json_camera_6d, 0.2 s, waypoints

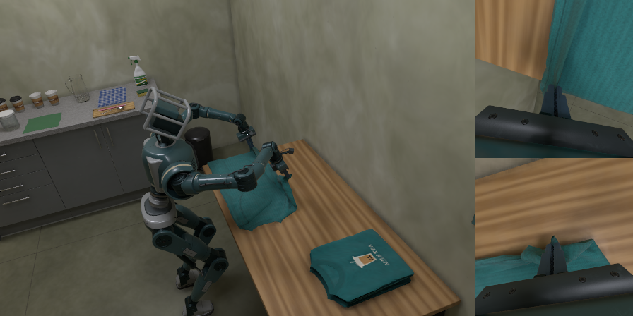R 258 87 1881, 49 65 59, 30 51 -81, 3. L 88 -79 2299, 35 73 59, -88 47 -5, 3. Base. Camera 2095, -10 -82 -56
{"right": {"position": [0.258, 0.087, 1.881], "rotation": [0.820, -0.569, -0.053, 0.300, 0.508, -0.808], "gripper": 0.003}, "left": {"position": [0.088, -0.079, 2.299], "rotation": [0.313, 0.502, -0.806, -0.881, 0.471, -0.050], "gripper": 0.003}, "base": [0.000, 0.000, 0.000]}

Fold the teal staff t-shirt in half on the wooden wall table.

{"right": {"position": [0.196, 0.101, 1.868], "rotation": [0.813, -0.579, -0.052, 0.306, 0.503, -0.808], "gripper": 0.000}, "left": {"position": [0.064, -0.074, 2.292], "rotation": [0.312, 0.503, -0.806, -0.832, 0.554, 0.024], "gripper": 0.005}, "base": [0.000, 0.000, -0.001]}
